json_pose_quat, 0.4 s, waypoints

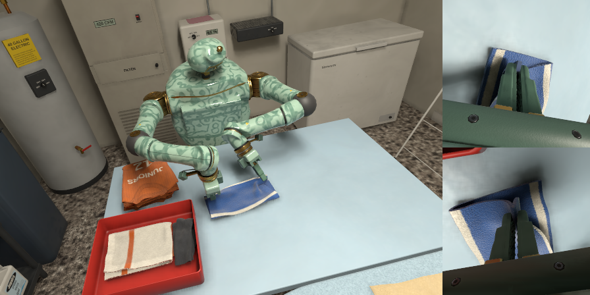R 591 -81 850, -17 -1 -99, -98 -8 17, 5. L 542 126 836, 45 39 -80, 83 13 54, 3. Base. Camera 1301 -86 1584, -80 7 -60, 18 98 -12
{"right": {"position": [0.591, -0.081, 0.850], "rotation": [0.060, 0.734, -0.674, -0.060], "gripper": 0.005}, "left": {"position": [0.542, 0.126, 0.836], "rotation": [0.062, 0.582, 0.749, 0.310], "gripper": 0.003}, "base": [0.000, 0.000, 0.000]}

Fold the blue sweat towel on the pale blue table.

{"right": {"position": [0.591, -0.082, 0.851], "rotation": [0.060, 0.732, -0.676, -0.060], "gripper": 0.040}, "left": {"position": [0.541, 0.126, 0.837], "rotation": [0.059, 0.584, 0.750, 0.304], "gripper": 0.024}}
